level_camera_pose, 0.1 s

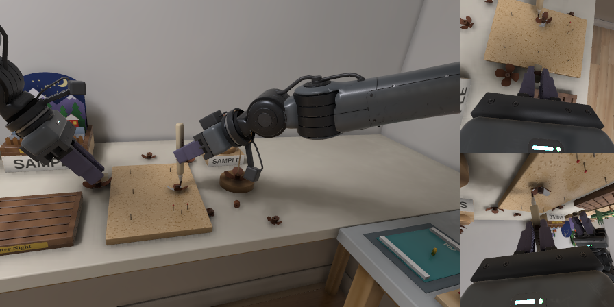R -69 258 556, -73 59 34, -43 0 -90, 15. L -230 284 490, 59 79 20, 32 0 -95, 16. Base. Camera 354, 4 41 91, 100 -10 0
R483565389427559534457500410015 L443571373559579520532500405016 B500500500

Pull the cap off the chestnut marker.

R483565388427559534457500410000 L443571373559579520532500405000
